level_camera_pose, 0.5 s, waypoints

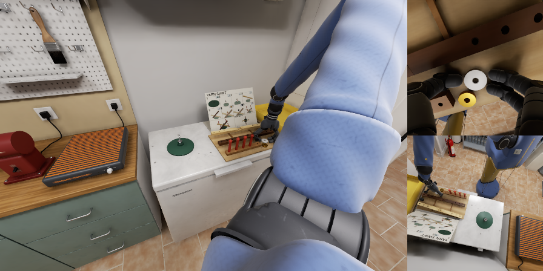R 417 575 740, 0 100 0, 100 0 -6, 44, tips 0 -34 158, 15 33 159, -15 33 159. Base. Head -49 35. Camera 589, 0 58 82, 100 0 0
R604644435500600500600500494044t500500500i500500500m500500500 B500500500 E500500

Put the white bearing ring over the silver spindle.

R604644435500600500600500494033t500507500i500494501m500494501
